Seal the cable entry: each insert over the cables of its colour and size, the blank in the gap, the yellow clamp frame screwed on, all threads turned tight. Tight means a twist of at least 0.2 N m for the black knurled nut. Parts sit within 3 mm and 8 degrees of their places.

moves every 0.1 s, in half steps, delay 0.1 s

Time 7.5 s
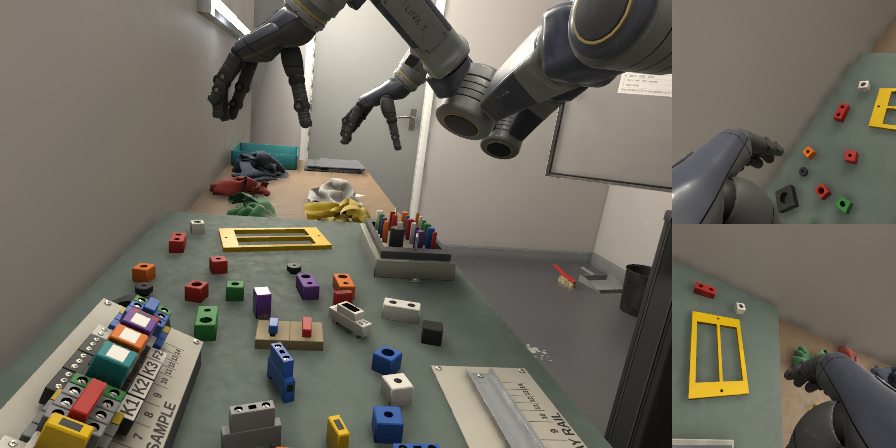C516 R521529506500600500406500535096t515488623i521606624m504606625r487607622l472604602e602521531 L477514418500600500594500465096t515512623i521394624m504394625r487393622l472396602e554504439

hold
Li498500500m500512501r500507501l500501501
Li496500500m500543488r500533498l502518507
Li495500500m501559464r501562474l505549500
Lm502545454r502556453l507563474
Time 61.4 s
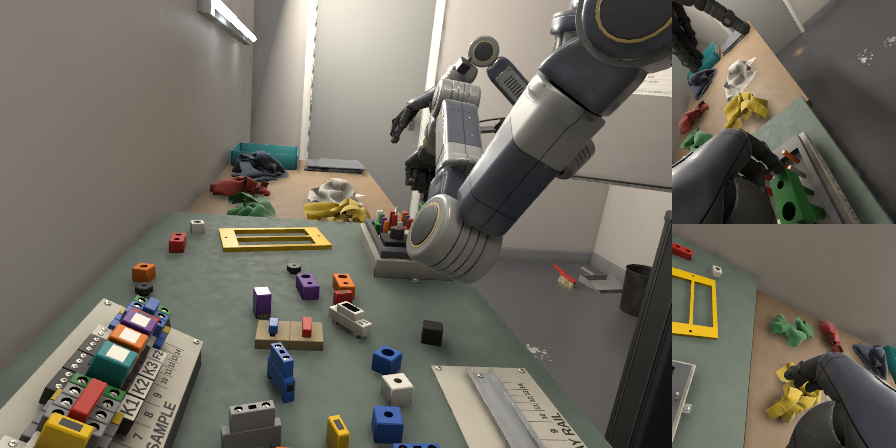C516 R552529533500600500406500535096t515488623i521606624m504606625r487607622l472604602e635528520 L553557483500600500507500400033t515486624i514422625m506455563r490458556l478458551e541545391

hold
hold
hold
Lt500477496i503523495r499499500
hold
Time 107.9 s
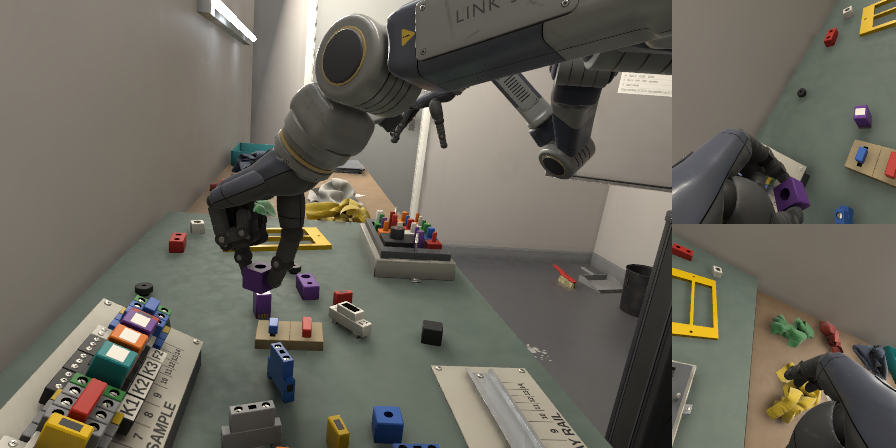C516 R552529532500600500406500535096t515488623i521606624m504606625r487607622l472604602e635528520 L486550372500600500584500445011t515472624i517435626m506455563r490457556l478458551e553479297

Re500500500 L541502598500522500500e436526519
L539502599502522501500e430530527
L539504599502524501500
L541504598500524500500
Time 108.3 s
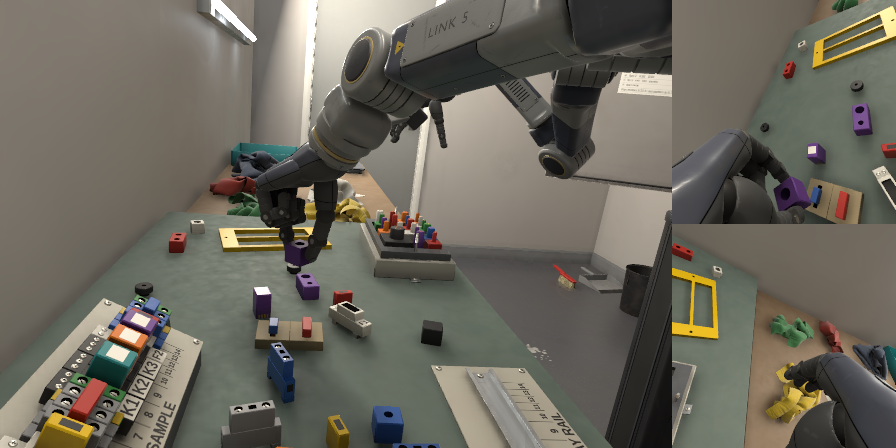C516 R552529532500600500406500535096t515488623i521606624m504606625r487607622l472604602e635528520 L495551393500600500573501431011t517472624i517435626m506455563r490457556l478458551e538486303

L541504598500522500500
L541502598500522500500e415530564
L541502598500524500500e416524575
L541504598500524500500e421524586
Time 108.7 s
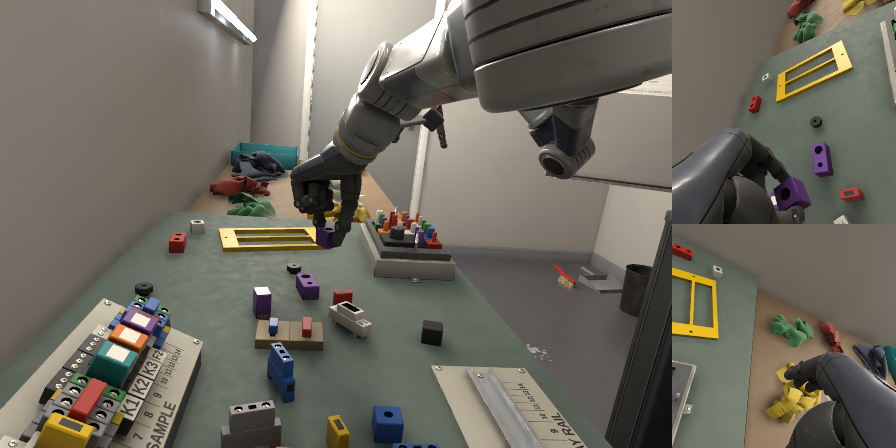C516 R552529532500600500406500535096t515488623i521606624m504606625r487607622l472604602e635528520 L502552412500600500561500421011t517472624i517435626m506455563r490457556l478458551e524491313

L541504598502522501500e429524592
L540504597502522501500e437520598
L540504597501524498500
L541504598501524498500
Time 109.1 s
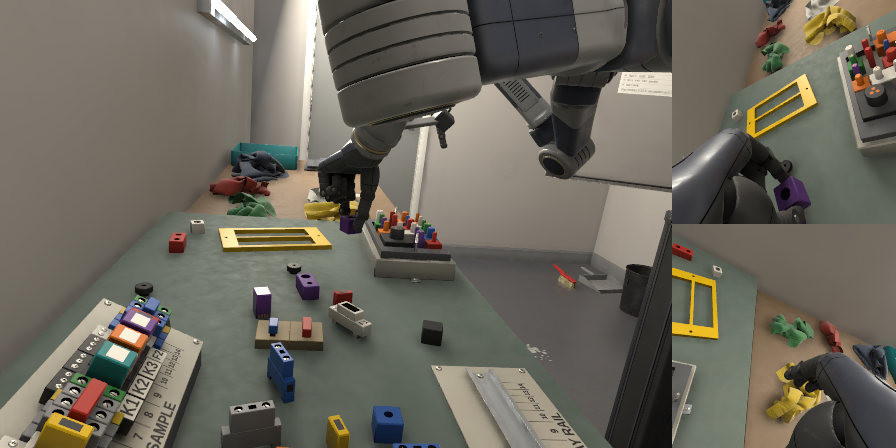C516 R552529532500600500406500535096t515488623i521606624m504606625r487607622l472604602e635528520 L512553437500600500544500410011t517472624i517435626m506455563r490457556l478458551e505497339

L541502598502524501500e464512605
L541502596502524501500e473504607
L541504596502522501500e481500606
L540504597502522501500e489502604
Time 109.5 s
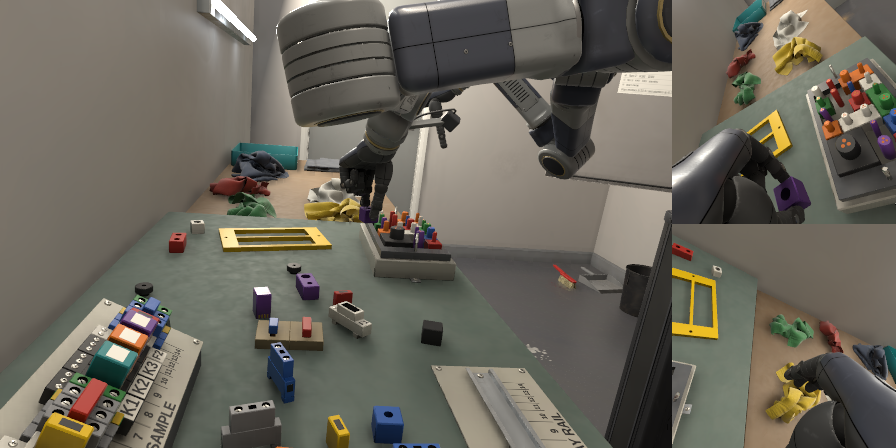C516 R552529533500600500406500535096t515488623i521606624m504606625r487607622l472604602e635528520 L521554459500600500528500404011t517472624i517435626m506455563r490457556l478458551e499498363

L541502596502524501500e498500603
L539504592503522500500e505500596
L531508576503518500500e510500580
L523512552500514500500
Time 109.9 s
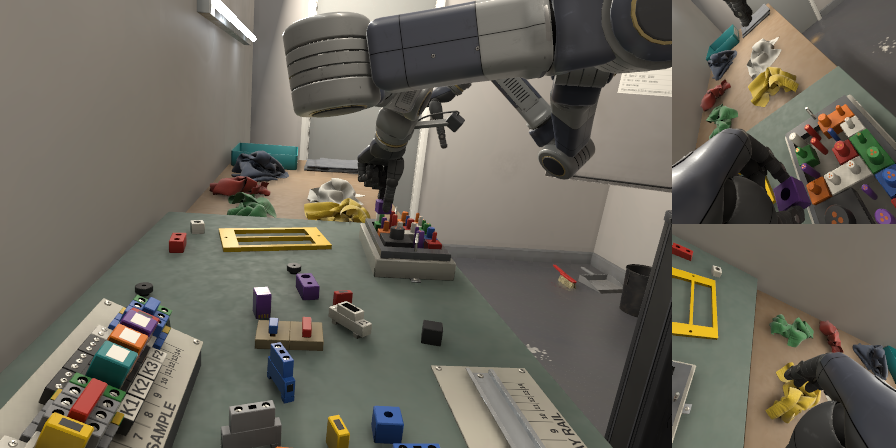C516 R552529533500600500406500535096t515488623i521606624m504606625r487607622l472604602e635528520 L530555480500600500511500401011t517472624i517435626m506455563r490457556l478458551e500498384

L512506527
hold
L501498496503500500500
hold
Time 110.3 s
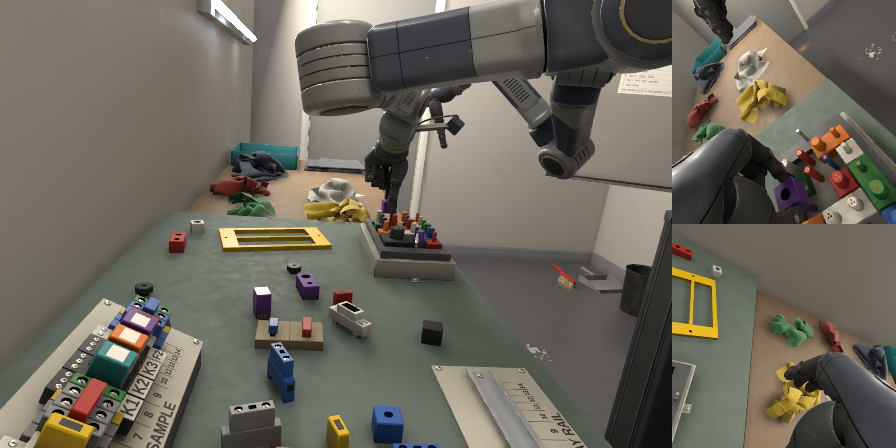C516 R552529533500600500406500535096t515488623i521606624m504606625r487607622l472604602e635528520 L532557485500600500507500400011t517472624i517435626m506455563r490457556l478458551e501499387

hold
hold
hold
L501500496
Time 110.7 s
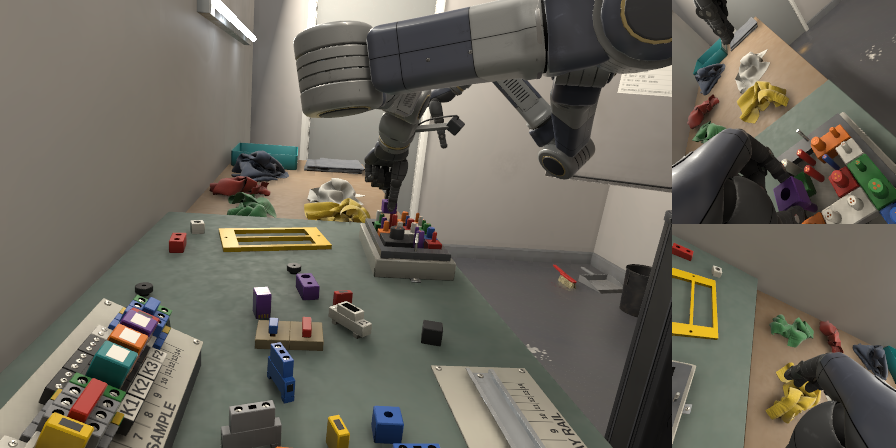C516 R552529533500600500406500535096t515488623i521606624m504606625r487607622l472604602e635528520 L532557485500600500506500400011t517472624i517435626m506455563r490457556l478458551e501499387

L499500494
hold
hold
hold
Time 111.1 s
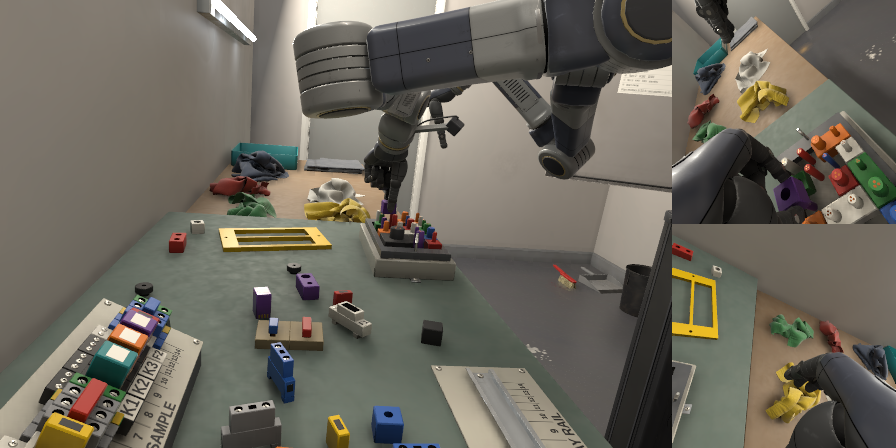C516 R552529533500600500406500535096t515488623i521606624m504606625r487607622l472604602e635528520 L532557485500600501506501400011t517472624i517435626m506455563r490457556l478458551e501499386

L497506500500498500500
L494514501500496500500
L496520499
L500520497t502484496i501517495
L500512497t501495499i500506499
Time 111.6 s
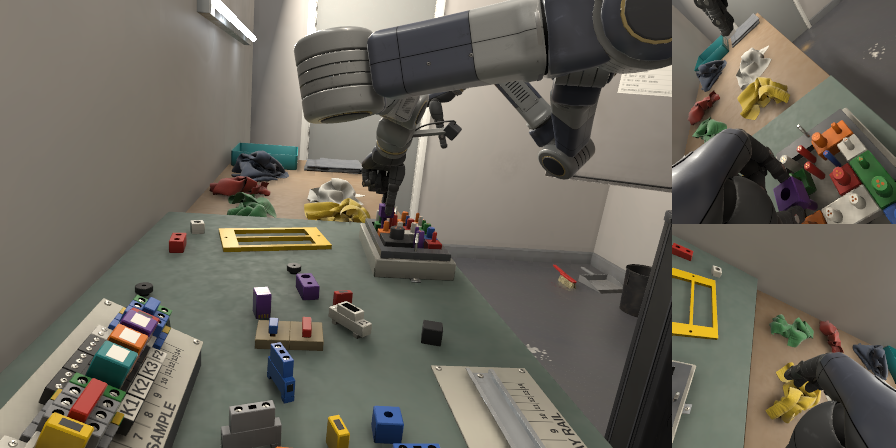C516 R552529533500600500406500535096t515488623i521606624m504606625r487607622l472604602e635528520 L531560485500600500508500400011t517472624i517435626m506455563r490457556l478458551e501501387

Lt500501500i500499500
L502500497t500502500i501498500
Lt500503500i501497500
Lt500504500i501497500
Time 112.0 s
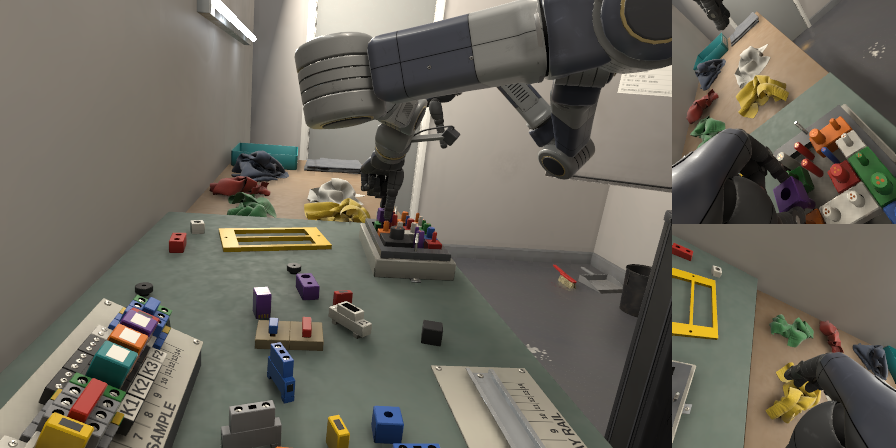C516 R552529533500600500406500535096t515488623i521606624m504606625r487607622l472604602e635528520 L530562485500600500508500400014t517473624i516433626m506455563r490457556l478458551e502502387

Lt499507500i500495499m500501505r500502504l500501501
Lt499507500i499496499m500502507r500501504l500502505
Lt498508500m500502508r500502507l500501504
Li498498500m500500506l500501503
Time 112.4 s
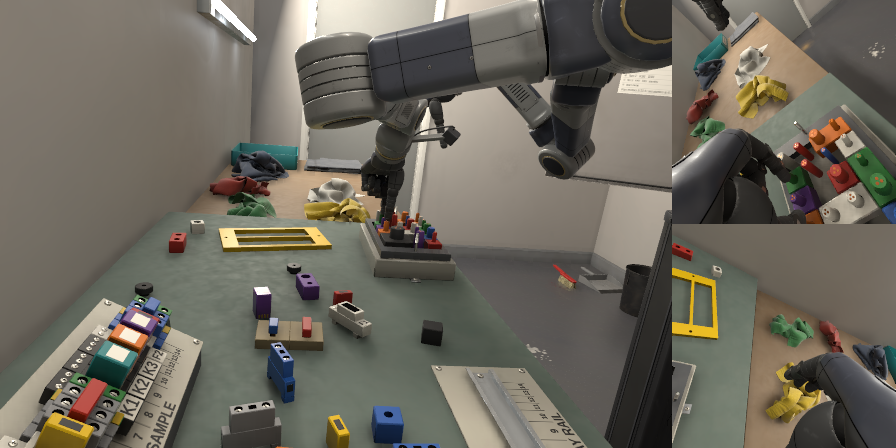C516 R552529533500600500406500535096t515488623i521606624m504606625r487607622l472604602e635528520 L531562485500600500508500400021t516479624i516428625m506457568r490459559l478460554e502502387

Lt499501500m500499505r500500503l501502503
Lt500498500r500500502l501501504
Lr500500502
Lt500498500
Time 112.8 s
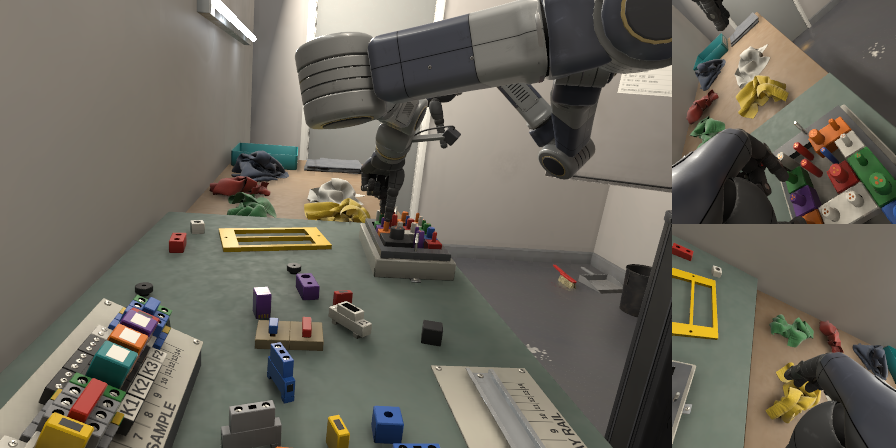C516 R552529533500600500406500535096t515488623i521606624m504606625r487607622l472604602e635528520 L531561485500600500508500400024t515481624i515428625m506457574r490459564l479462558e502502387

Li499499501r500500502
L500498497t500498500i500502500
L500484497t500489498i501510498m500500498r500500499l500500499
L501472498t500500501i501500500m500500501r500501500l500500501
L502466497t500502501m500500501
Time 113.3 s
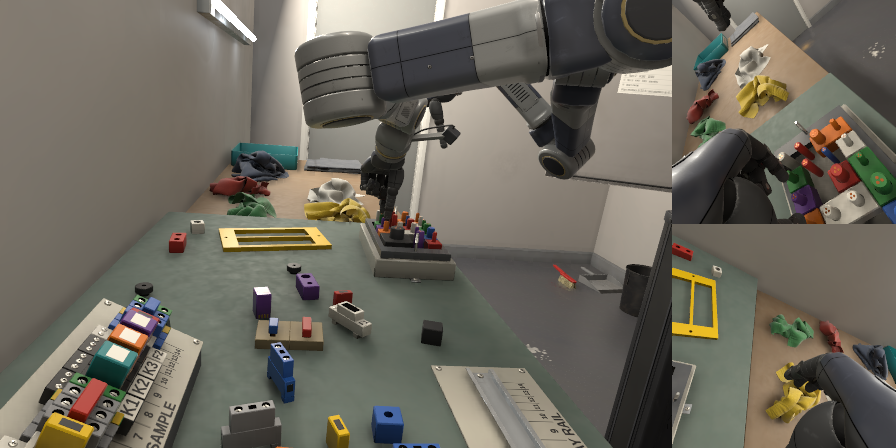C516 R552529533500600500406500535096t515488623i521606624m504606625r487607622l472604602e635528520 L530559485500600500508500400015t515474623i515433624m506456573r490459565l479461559e501500387

L502468497r500500501l500500501e495478504
L502480497i499498500
hold
L501498498
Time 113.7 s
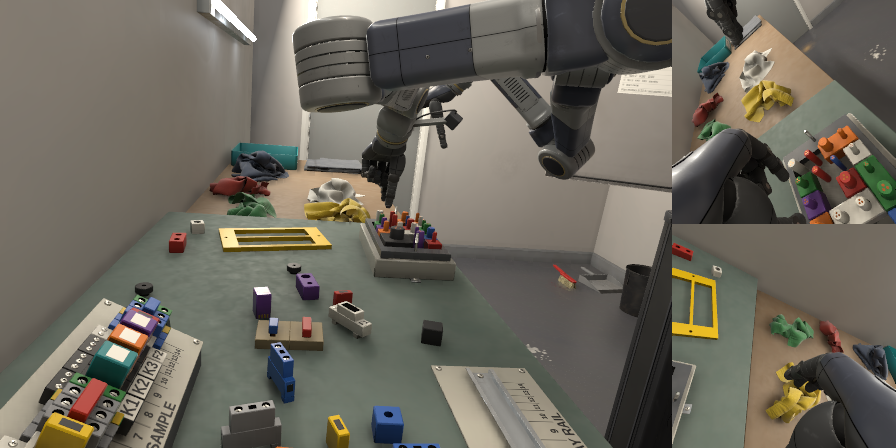C516 R552529533500600500406500535096t515488623i521606624m504606625r487607622l472604602e635528520 L531554485500600500508500400021t515478625i516428626m506456575r490460566l479461560e500497387

hold
B500499501
B502493508
B505482522
B508470538
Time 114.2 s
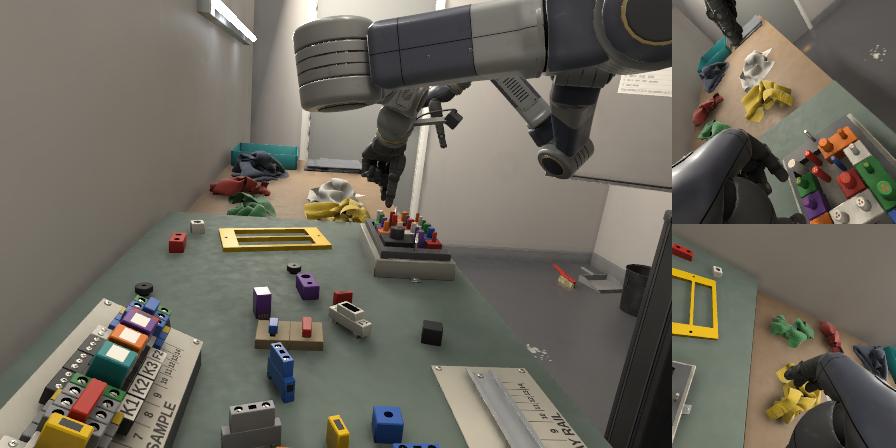C516 R550528533500600500406500533096t515488623i521606624m504606625r487607622l472604602e632528525 L530554485500600501510501400022t515479625i515428625m506456575r490460566l478461560e502497387

B511460552
B514452561
B516448566
B516447567
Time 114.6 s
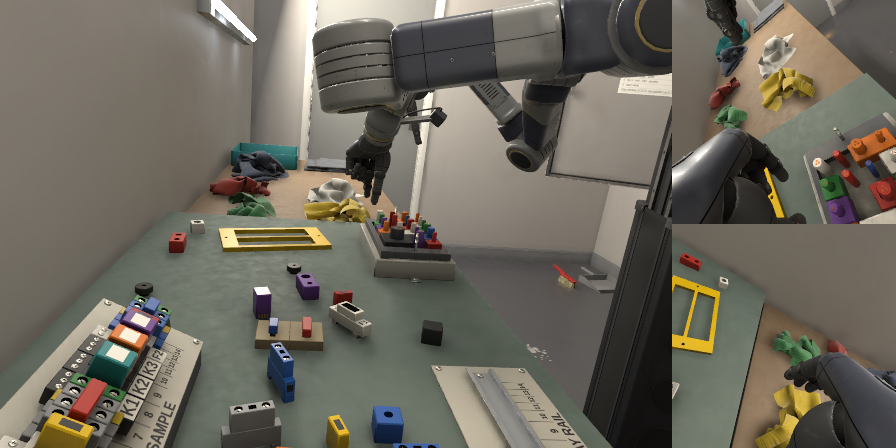C516 R535529540500600500402500520096t515488623i521606624m504606625r487607622l472604602e619528541 L521554490500600501523501403022t515479625i515428625m506456575r490460566l478461560e507497388

B515450565
B513455558
B511463547
B508474534
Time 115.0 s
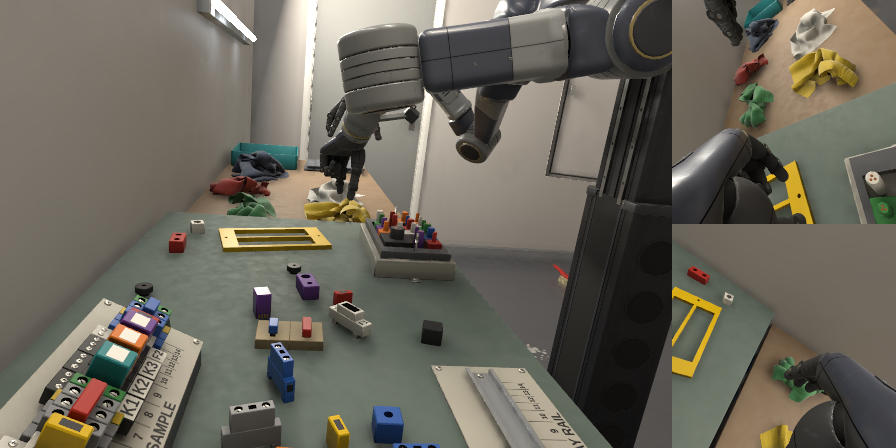C516 R512529547500600500400500500096t515488623i521606624m504606625r487607622l472604602e594528564 L508555495500600500542500409022t515479625i515428625m506456575r490460566l478461560e514497392

B504486518
hold
hold
hold
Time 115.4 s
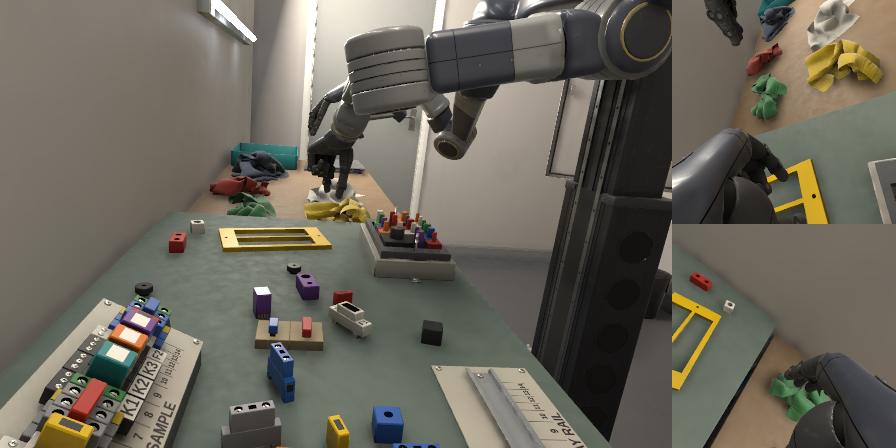C516 R503529548500600500400500494096t515488623i521606624m504606625r487607622l472604602e584528570 L503555496500600500548500412022t515479625i515428625m506456575r490460566l478461560e516497393

hold
hold
L503502472500502500500t500503500i500497500
R502498497 L510500437500506500500
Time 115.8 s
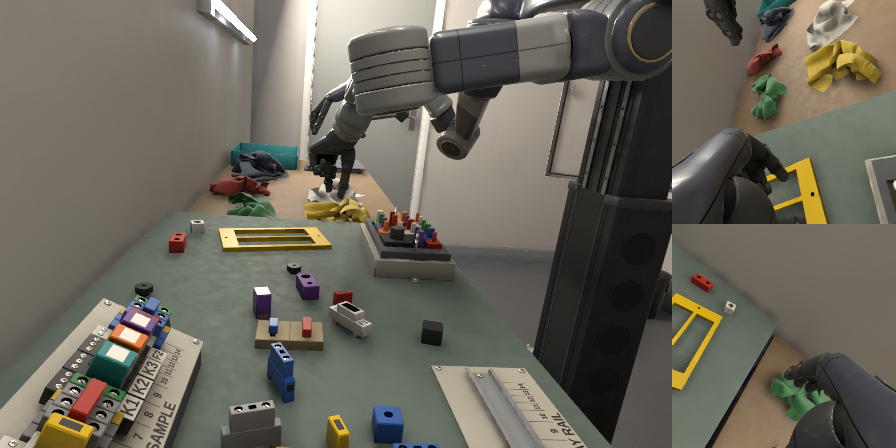C516 R504529548500600500400500494096t515488623i521606624m504606625r487607622l472604602e585528570 L504554495500600500547500412022t515479625i515428625m506456575r490460566l478461560e516498391

L513500410500508500500e526496415
L515500396500508500500e535490406
L516502392500510500500e547490400
L515502394500510500500e556486402
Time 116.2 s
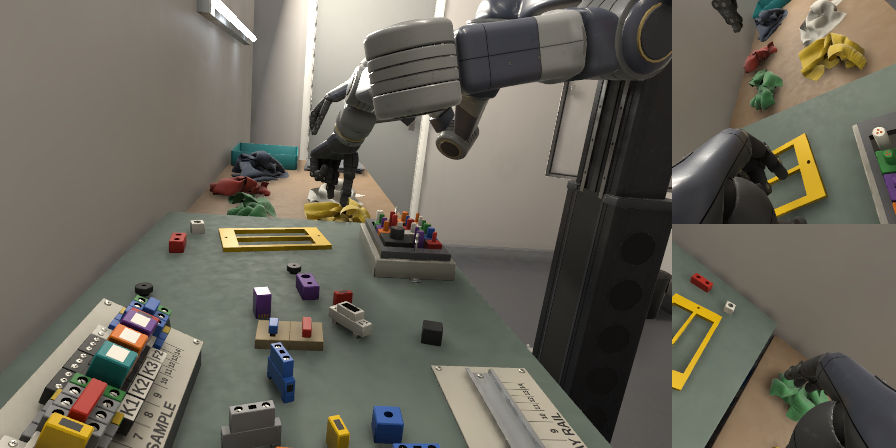C516 R504529547500600500400500494096t515488623i521606624m504606625r487607622l472604602e585528570 L505555478500600500543501410026t515481625i515425625m506456575r490460566l478461560e521497376

L513502395498510499500
L515502394498510499500
R503498500 L515502394500510500500
L515502394500510500500e584484428
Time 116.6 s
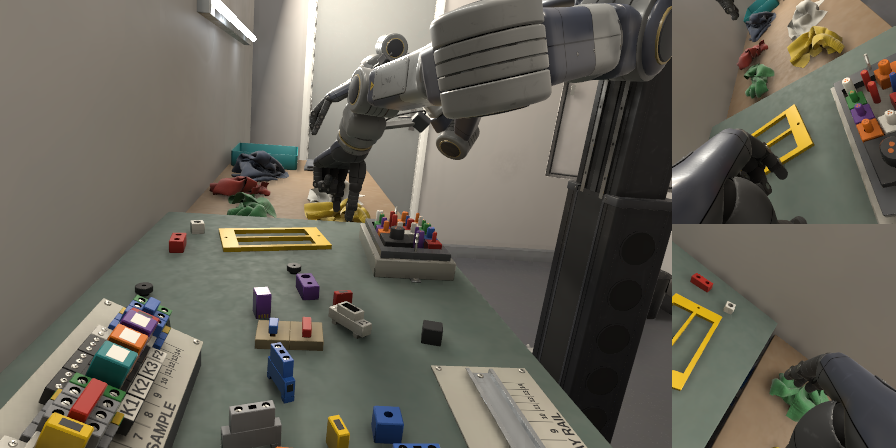C516 R504529547500600500400500494096t515488623i521606624m504606625r487607622l472604602e585528570 L508555452499600500535501406026t515481625i515425625m506456575r490460566l478461560e540494350

L515502394498510499500e587486437
L513504392498510499500e590498450
L512502394498510499500e592504457
L513502395500510500500e590504467
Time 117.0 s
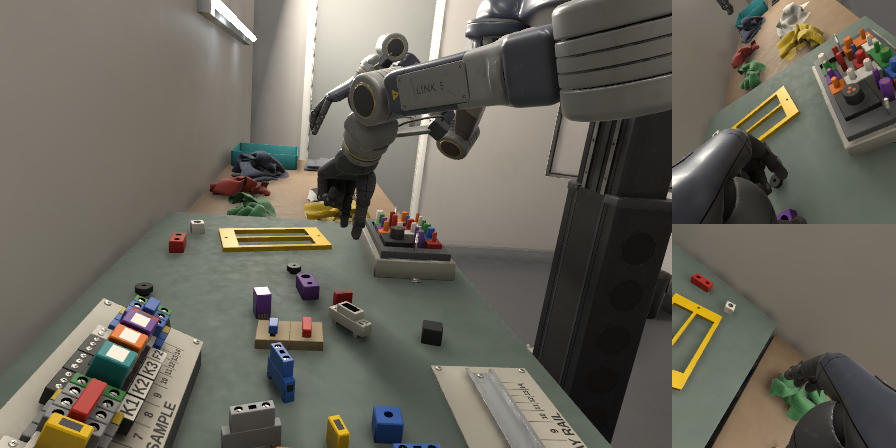C516 R504529547500600500400500494096t515488623i521606624m504606625r487607622l472604602e585528570 L511556432500600500530500404026t515481625i515425625m506456575r490460566l478461560e555492340

L513502395500512500500e586506475
L513504392498512499500e578508483
L513504392498510499500e567506490
L513504395498510499500e558502493
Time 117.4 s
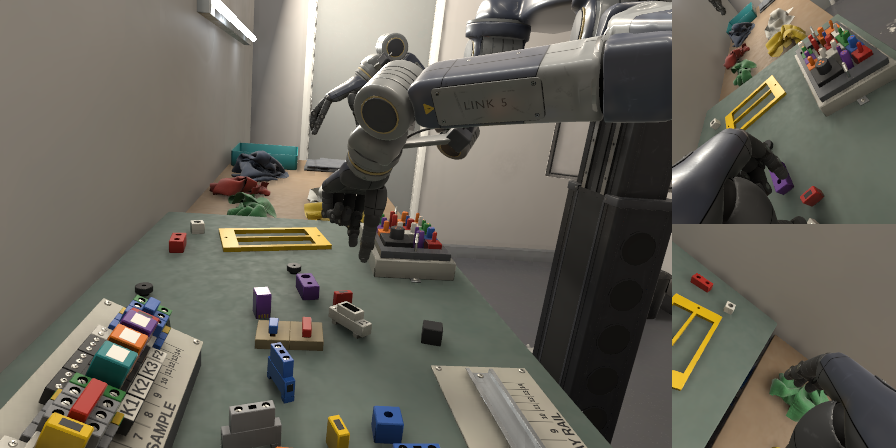C516 R504529547500600500400500494096t515488623i521606624m504606625r487607622l472604602e585528570 L513557405500600500521500402026t515481625i515425625m506456575r490460566l478461560e579494334

L513504395497510500500e547502498
L513506395499510502500e541498498
L513506395500510500500e530498500
L515506394498510499500e520498500
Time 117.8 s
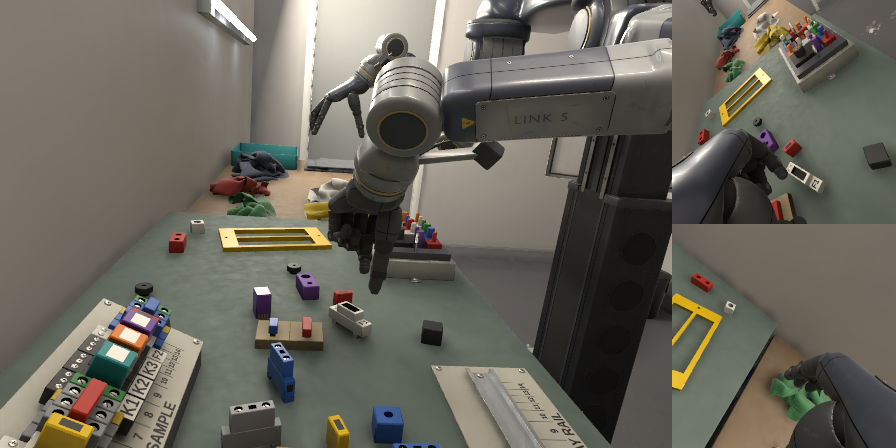C516 R504529547500600500400500494096t515488623i521606624m504606625r487607622l472604602e585528570 L516558382500600501514501401026t515481625i515425625m506456575r490460566l478461560e589494333

L513508395498510499500e510498500
L513510395498510499500e503498500
L513518400500512500500e493500500
L510528410500512500500
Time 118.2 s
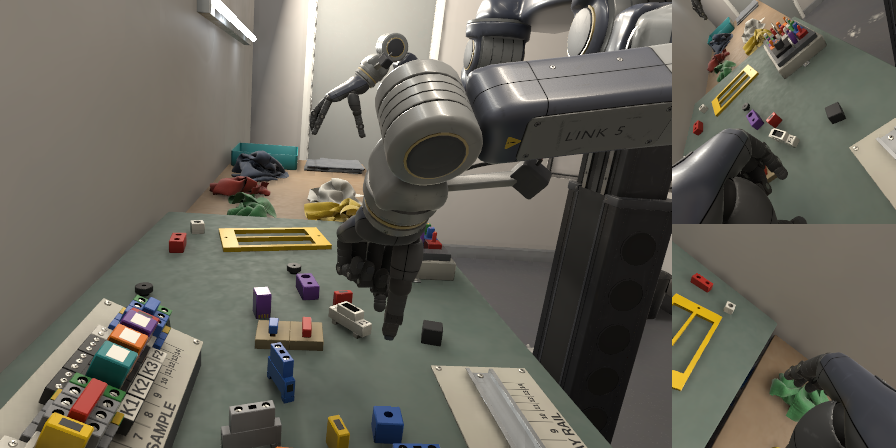C516 R504529547500600500400500494096t515488623i521606624m504606625r487607622l472604602e585528570 L518560362500600500508500400026t515481625i515425625m506456575r490460566l478461560e591494333

L507542440497510500500
L505548474497506500500
L504532495498504499500
L502510501
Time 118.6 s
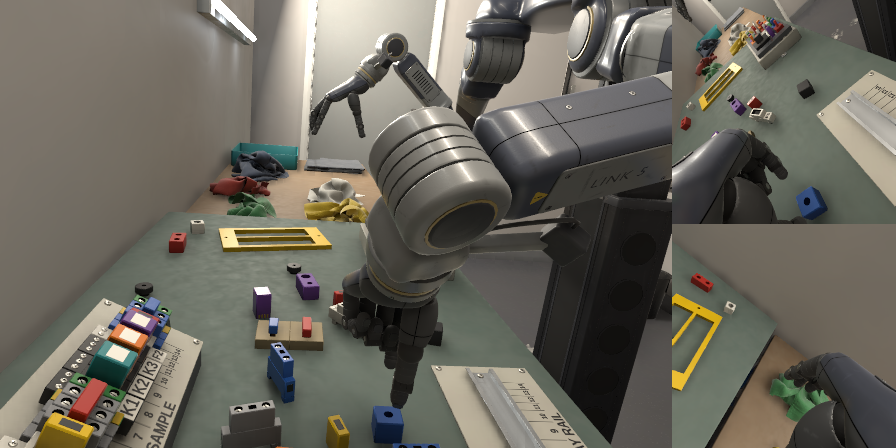C516 R504529547500600500400500494096t515488623i521606624m504606625r487607622l472604602e585528570 L519569348500600501501501400026t515481625i515425625m506456575r490460566l478461560e587499334

hold
hold
hold
hold
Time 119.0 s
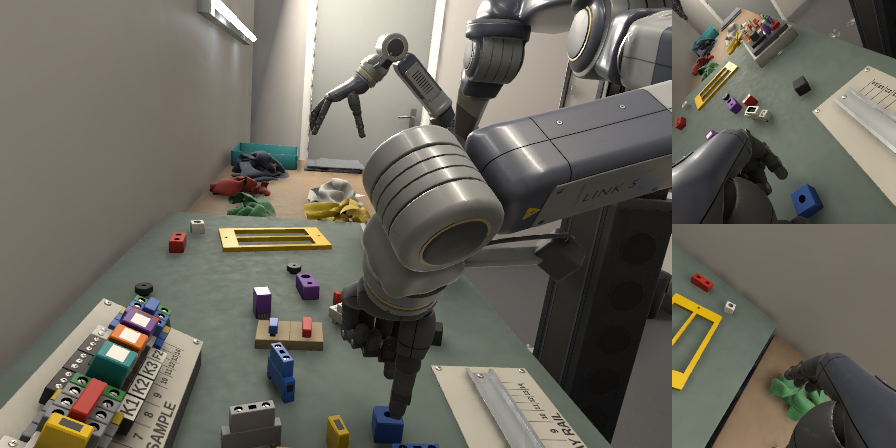C516 R504529547500600500400500494096t515488623i521606624m504606625r487607622l472604602e585528570 L519570348501600500500500400026t515481625i515425625m506456575r490460566l478461560e587499334

L502514504500496500500t500498500i500502500
L501528508500494500500t500497500i500503500e502512504
L501532506t501493499i501505499m500500499r500500499l500500499e499512504
L500528503t500496500i500503500m499500500r499500500e495512504
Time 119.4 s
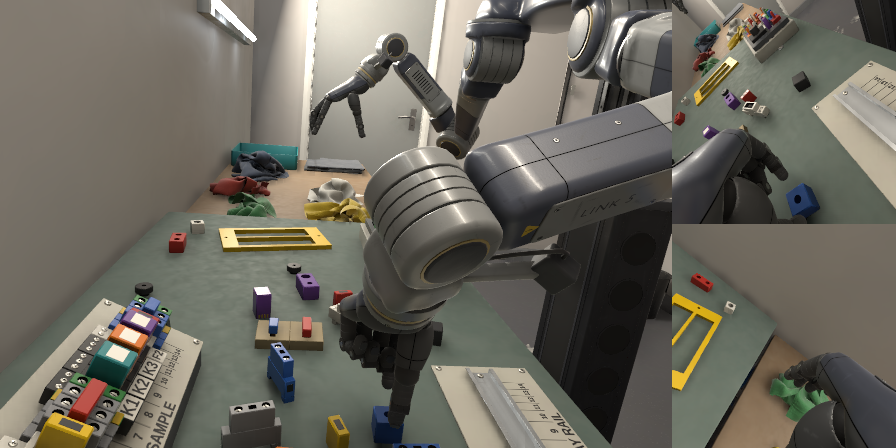C516 R504529547500600500400500494096t515488623i521606624m504606625r487607622l472604602e585528570 L519574349501600500503500400023t515479625i515427625m506456575r490460566l478461560e587500335

L502528501t500495500i500504500e496514505
L502524501e496512505
L502514501t500496500i500504500e498506503
Lt500495500i500504500m501500500r501500500l501500500
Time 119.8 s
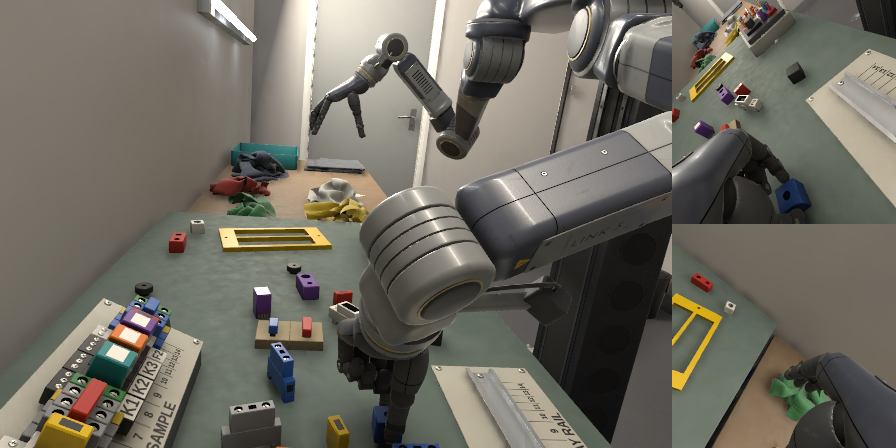C516 R504529547500600500400500494096t515488623i521606624m504606625r487607622l472604602e585528570 L519580349501600500503500400015t515474625i515431625m506457574r489460566l478461559e586503335

Lt500495500i500504500
L502494501t499500500i499500500
L502470501t500493498i501508498m500500499r500500499
L502442501t501485495i502516495m500500497r500500497l500500498
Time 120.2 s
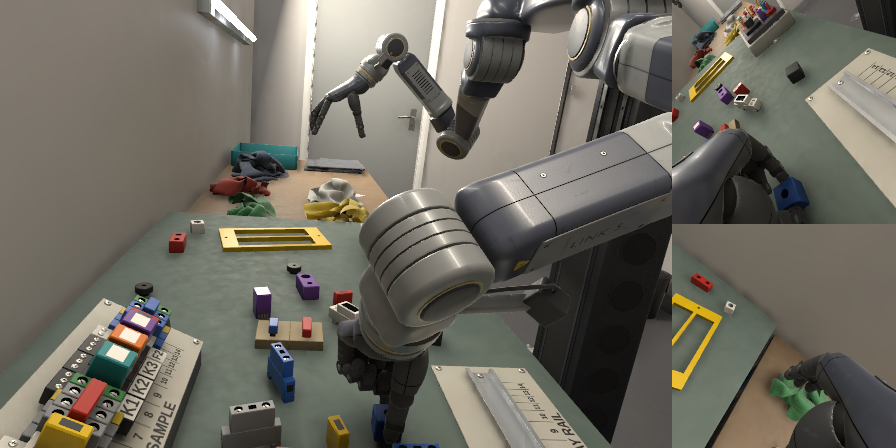C516 R504529547500600500400500494096t515488623i521606624m504606625r487607622l472604602e585528570 L519577349501600500503500400012t515472625i515432625m507457574r490460566l479461559e586502335

L503418510t502479492i503521493e520458490
L506410525t502480493m500500497r500500497l501500497e523452490
L512428554t502480493m500500497r500500497e525466494
L515456584i503520494m500500497l501499497e524484498
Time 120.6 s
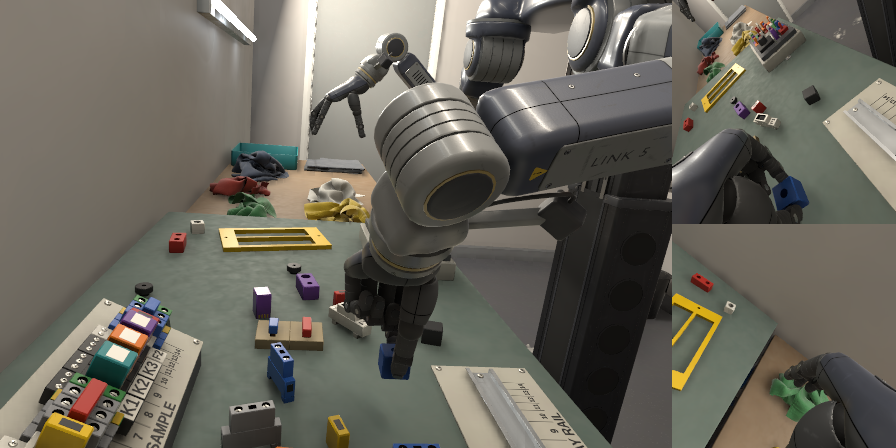C516 R504529547500600500400500494096t515488623i521606624m504606625r487607622l472604602e585528570 L520560355500600500503500400010t515470624i515434625m507457570r490460562l479461556e591494333

L516480599500498500500m500500497r500500497e520494500
L518494603m500500497r500500497l500500498e512500501
L519498604m500500497l500500498e506508502
L519498604m500500497r500499497l500500498e497506500
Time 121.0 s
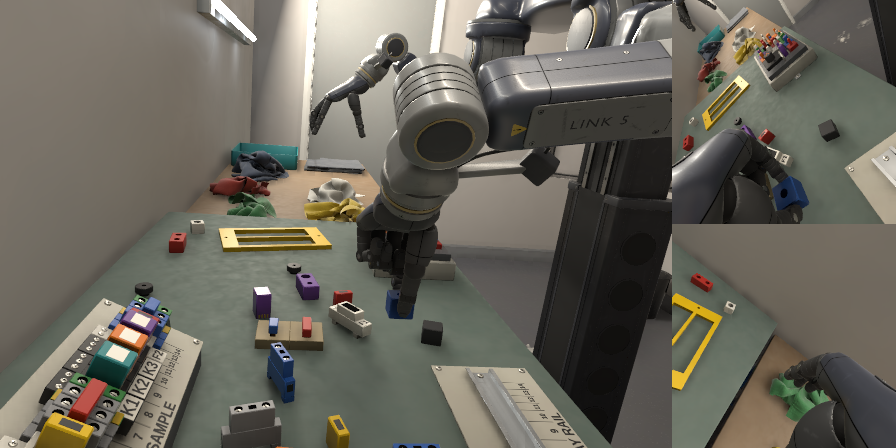C516 R504529547500600500400500494096t515488623i521606624m504606625r487607622l472604602e585528570 L524558377501600499503499400010t515470624i515434625m507456566r491460559l479460554e594493333

L519498604502498501500e487504500
L518498603m500499498r499499498l500499499e481504498
L518496603e471506498
L518496603e457508500
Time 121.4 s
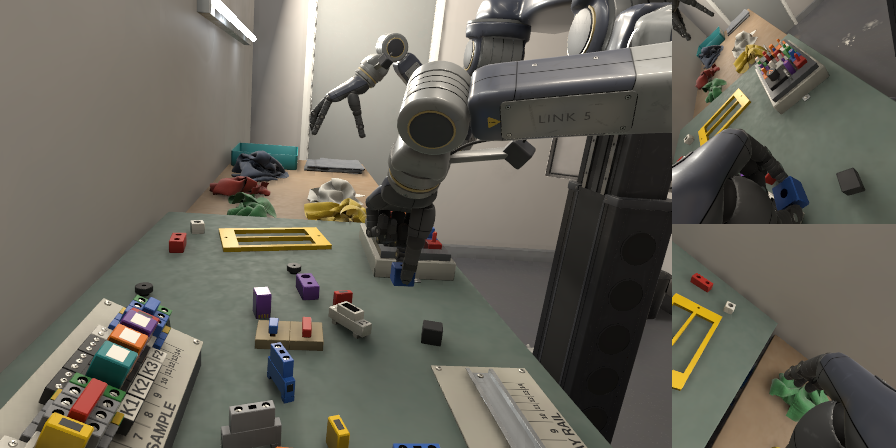C516 R504529547500600500400500494096t515488623i521606624m504606625r487607622l472604602e585528570 L528557400500600499504499400010t515470624i515433625m507456564r490459557l479459552e589494333

L518498603i504521493m500499499r500498499l500499499e444504501
L519498604502498501500e434504505
L519498604e422506511
L521496603
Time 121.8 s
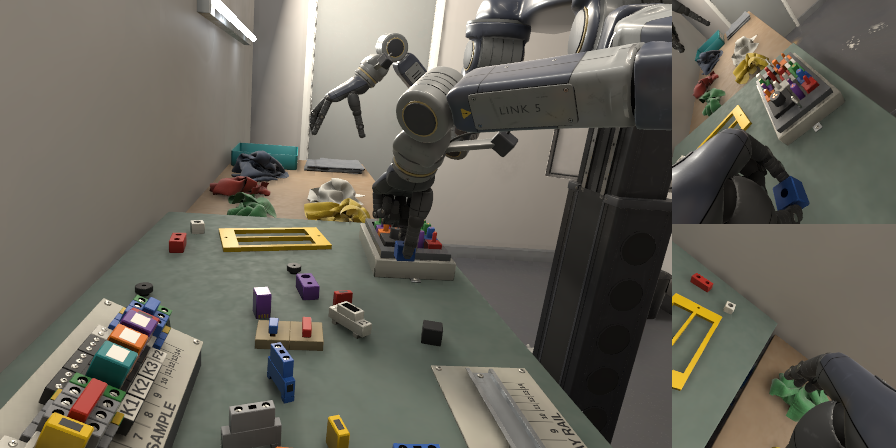C516 R504529547500600500400500494096t515488623i521606624m504606625r487607622l472604602e585528570 L532557423500600499505499400011t515470624i516434625m507455563r490457556l478458551e574495335

L519496602
L518498603500498500500
L519498604
L519496604
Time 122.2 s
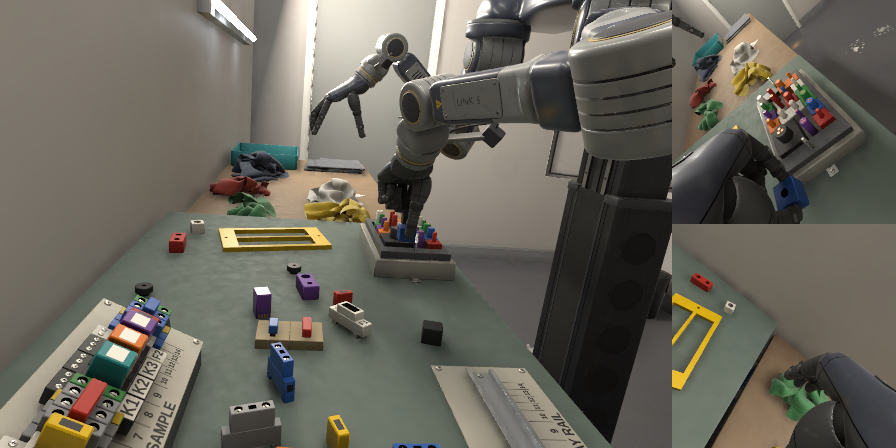C516 R504529547500600500400500494096t515488623i521606624m504606625r487607622l472604602e585528570 L536557445500600499505499400011t515470624i516434625m507455563r490457556l478458551e551500344

L518496603503498500500
L519498602e417538595
L521498603500498500500e421532603
L519498602e432530611
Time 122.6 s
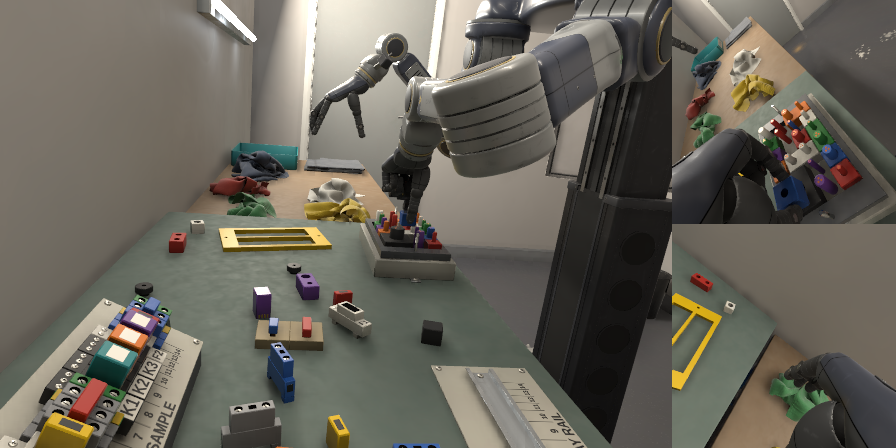C516 R504529547500600500400500494096t515488623i521606624m504606625r487607622l472604602e585528570 L539556465500600500506500400011t515470624i516434625m507455563r490457556l478458551e536506359

L519498602502498501500e445526611
L519498599e457520610
L516502582e472514591
L514508558
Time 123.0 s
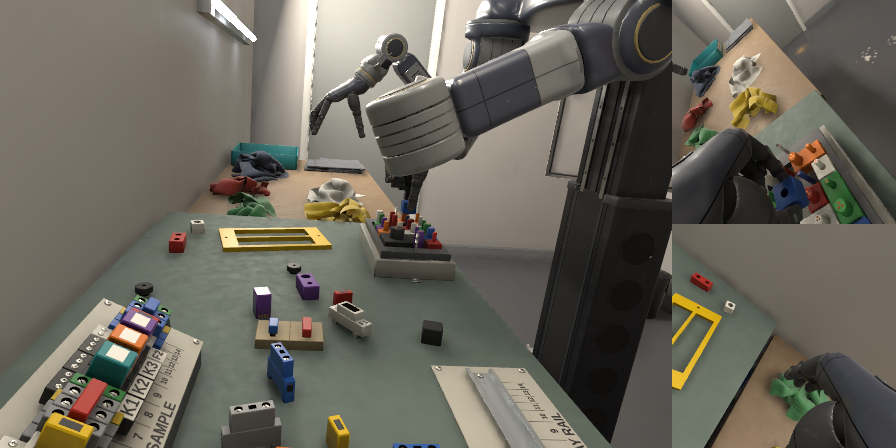C516 R504529548500600500400500494096t515488623i521606624m504606625r487607622l472604602e585528570 L543557489500600499507499400011t515470624i516434625m507455563r490457556l478458551e522512389

L508506529
hold
hold
hold
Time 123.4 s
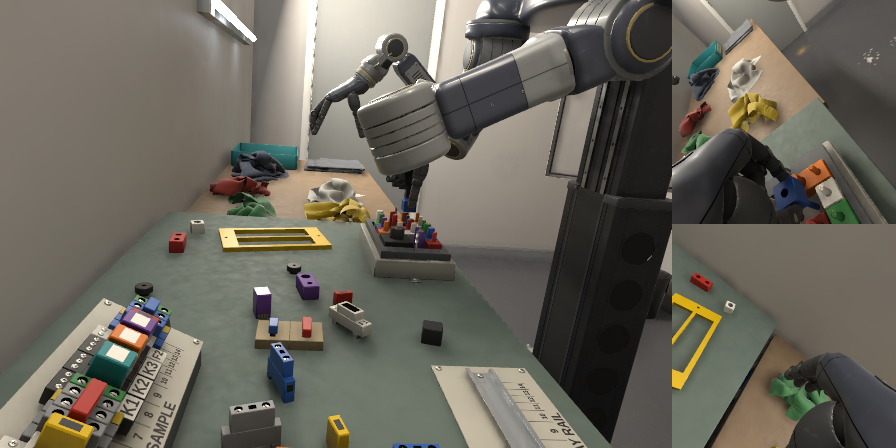C516 R504529547500600500400500494096t515488623i521606624m504606625r487607622l472604602e585528570 L544557493500600500507500400011t515470624i516434625m507455563r490457556l478458551e522513393

hold
hold
L502504497500494500500
L504512495500490500500t503481494
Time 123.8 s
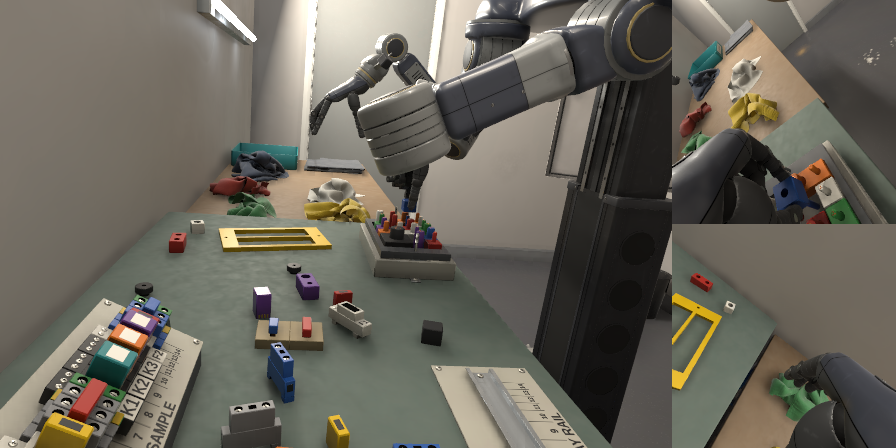C516 R504529548500600500400500494096t515488623i521606624m504606625r487607622l472604602e585528570 L544557493500600500508500400011t515470624i516434625m507455563r490457556l478458551e522513393

L505520496
L504522498t502485496i501516495
L501514498t500495499i500505499
Lt499501500i500499500
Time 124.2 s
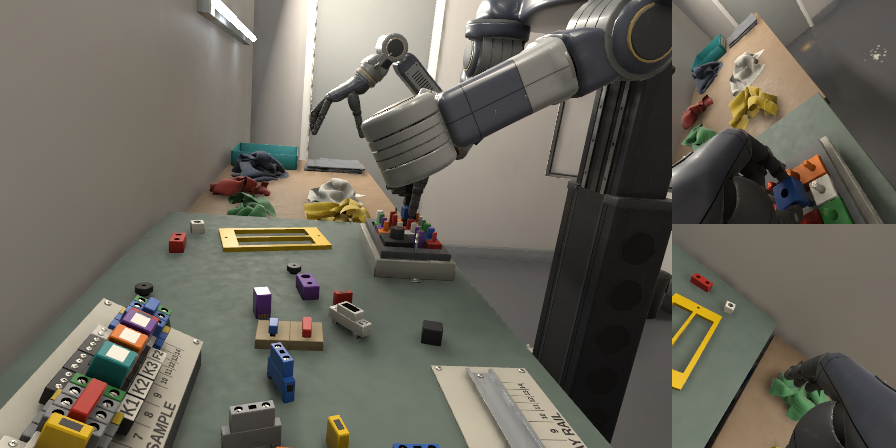C516 R504529547500600500400500494096t515488623i521606624m504606625r487607622l472604602e585528570 L544562493500600500511500401011t516470624i515433625m507455563r490457556l478458551e524516392

Lt499502500i501498500
Lt500503500i501497500
Lt500505500i501496500
Li500496500
